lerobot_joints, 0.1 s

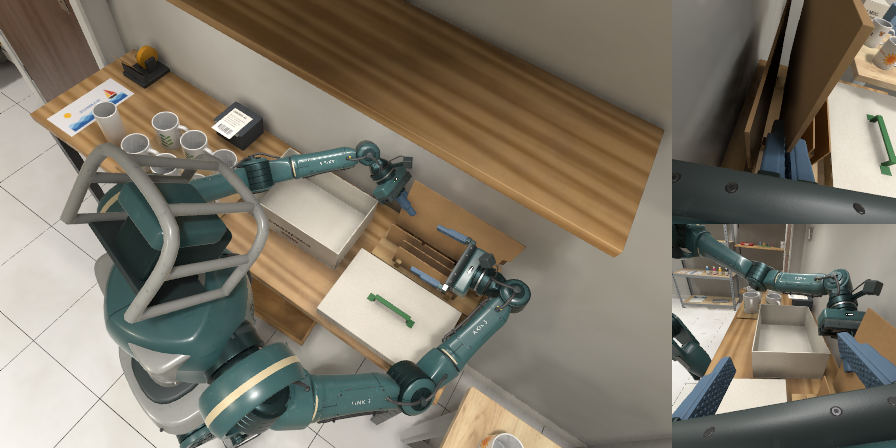R joints 66 29 -36 49 -53 103 -97, 549 -167 271, -26 94 -21, 90 32 30, 110. L joints 63 8 -43 51 -94 61 -51, 660 -26 164, 26 -80 -54, -95 -33 2, 2. Torso joints 383. Base. Camera 21 -345 1149, 38 35 -86, 80 -59 11
{"right_j1.pos": 65.6, "right_j2.pos": 29.4, "right_j3.pos": -36.4, "right_j4.pos": 49.4, "right_j5.pos": -53.2, "right_j6.pos": 103.4, "right_j7.pos": -96.9, "right_grip.pos": 100, "left_j1.pos": 63.4, "left_j2.pos": 8.5, "left_j3.pos": -43.5, "left_j4.pos": 51.2, "left_j5.pos": -94.3, "left_j6.pos": 61.4, "left_j7.pos": -51.2, "left_grip.pos": 2, "t1.pos": 382.5, "forward.pos": 0.0, "left.pos": 0.0, "turn_left.pos": 0.0}

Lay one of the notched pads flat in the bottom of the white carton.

{"right_j1.pos": 65.6, "right_j2.pos": 29.4, "right_j3.pos": -36.4, "right_j4.pos": 49.4, "right_j5.pos": -53.3, "right_j6.pos": 103.4, "right_j7.pos": -97.0, "right_grip.pos": 100, "left_j1.pos": 66.2, "left_j2.pos": 10.3, "left_j3.pos": -41.5, "left_j4.pos": 55.5, "left_j5.pos": -95.4, "left_j6.pos": 65.7, "left_j7.pos": -45.9, "left_grip.pos": 0, "t1.pos": 383.4, "forward.pos": -0.2, "left.pos": -0.1, "turn_left.pos": 0.0}
